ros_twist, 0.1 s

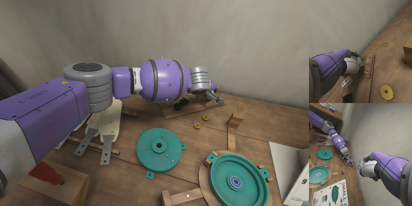R 460 -330 453, 1 1 -100, 61 79 1, 0, tips 33 78 94, 28 106 124, 6 40 64, -10 38 58. L 637 -57 20, 10 -3 -99, -92 37 -10, 0, tips 33 -78 94, 29 -111 121, 6 -40 64, -10 -38 59. Base. Head 17 49. Camera 168 23 488, 63 19 -75, 29 -96 0

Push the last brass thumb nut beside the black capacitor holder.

right_twist: {linear: {x: 0.000, y: 0.000, z: 0.000}, angular: {x: 0.00, y: 0.00, z: 0.00}}
right_gripper: {position: 0.000}
right_thumb: {thumb_x: 0.000, thumb_y: 0.000, thumb_z: 0.000}
right_index: {index_x: 0.000, index_y: 0.000, index_z: 0.000}
right_middle: {middle_x: 0.000, middle_y: 0.000, middle_z: 0.000}
right_ring: {ring_x: 0.000, ring_y: 0.000, ring_z: 0.000}
left_twist: {linear: {x: -0.038, y: 0.058, z: 0.003}, angular: {x: 0.00, y: 0.00, z: 0.00}}
left_gripper: {position: 0.000}
left_thumb: {thumb_x: 0.000, thumb_y: 0.000, thumb_z: 0.000}
left_index: {index_x: 0.000, index_y: 0.000, index_z: 0.000}
left_middle: {middle_x: 0.000, middle_y: 0.000, middle_z: 0.000}
left_ring: {ring_x: 0.000, ring_y: 0.000, ring_z: 0.000}
cmd_vel: {linear: {x: 0.000, y: 0.000}, angular: {z: 0.00}}
head: {pan: 0.00, tilt: 0.00}
